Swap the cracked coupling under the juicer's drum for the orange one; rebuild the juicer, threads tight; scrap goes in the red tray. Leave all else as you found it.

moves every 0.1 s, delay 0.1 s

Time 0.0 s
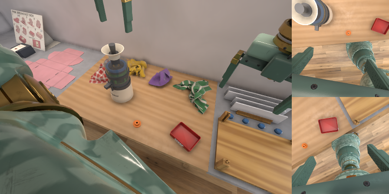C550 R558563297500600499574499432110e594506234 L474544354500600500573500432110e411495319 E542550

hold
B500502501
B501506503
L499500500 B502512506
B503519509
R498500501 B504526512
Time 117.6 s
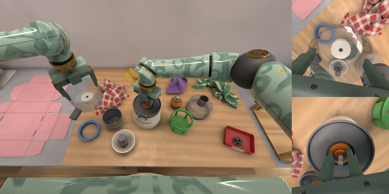C555 R498635332500600500585500447026e563557306 L436603326500600500580500560100e378541284 E500554

hold
hold
R500493499 L506499500
R500482499 L517500500
R502469499 L528501501
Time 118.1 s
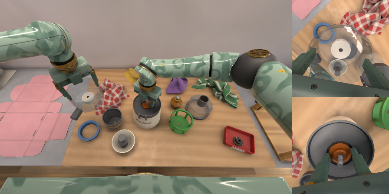C555 R498635332500600500585500447044e563557306 L437603326500600500580500560100e378541285 E500554

R505461498 L536501501
R516467494500500500496 L540501501
R534486487e538493495 L541502501
R548504482500500500495 L542502502
R552516481 L542501502
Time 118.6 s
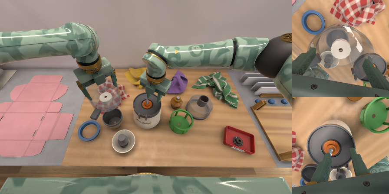C555 R508621328500600501585500447035e573547306 L457605327500600500580500560100e391541295 E500554

R551521481499500500496 L540501502
R549525482 L540502501
R548526482500500499496 L540502501
R548528482 L541501501e535504513
R546529483500500499496 L537501501
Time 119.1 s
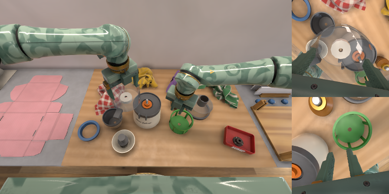C555 R534633319500600501585500447027e596552297 L478606328500600500580501560100e408541305 E500554

R544529484 L530501501
R537525486 L520501500
R529519489
R517511493 L502499499
R507504497
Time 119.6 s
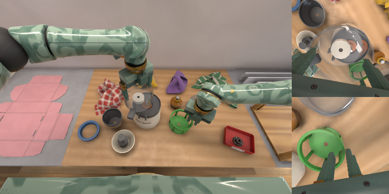C555 R552646312500600500585500447023e610556285 L489607328500600500580500560100e420543308 E500554

R502501499500500500497
R500500499500500500497
hold
hold
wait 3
R499499500
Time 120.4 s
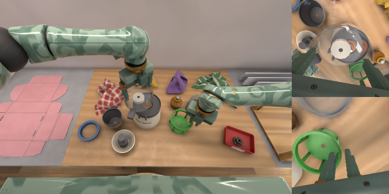C555 R554647311500600500585500447020e611556284 L490607328500600500580500560100e421543308 E500554

hold
hold
hold
R499507500 L509499503
R499514500 L518500506
R500516500 L523505507
